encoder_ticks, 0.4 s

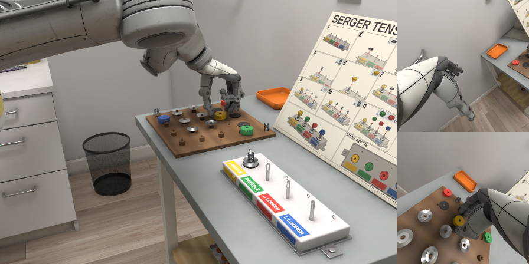R joints 97 43 -99 115 52 -60 94, 645 7 857, 0 0 -100, 97 25 0, 36, tips 14 25 134, 25 76 135, 7 77 135, -11 44 72. L joints 62 77 -23 123 79 -98 55, 584 339 1087, 0 0 -100, -100 0 0, 104, tips 9 10 133, 25 -112 135, 6 -113 135, -11 -113 131. Torso joints 572. Base. Camera 381 -900 1222, 20 89 -41, 97 -24 -4
3154,2538,921,3352,2641,1364,3112,36,14,25,134,25,76,135,7,77,135,-11,44,72,2754,2926,1784,3450,2942,933,2673,104,9,10,133,25,-112,135,6,-113,135,-11,-113,131,572,0,0,2048

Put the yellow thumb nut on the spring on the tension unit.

3142,2532,918,3349,2626,1363,3117,36,15,25,134,25,76,135,7,76,135,-11,44,71,2754,2926,1784,3450,2942,933,2673,104,9,10,133,25,-112,135,6,-113,135,-11,-113,131,572,0,0,2048
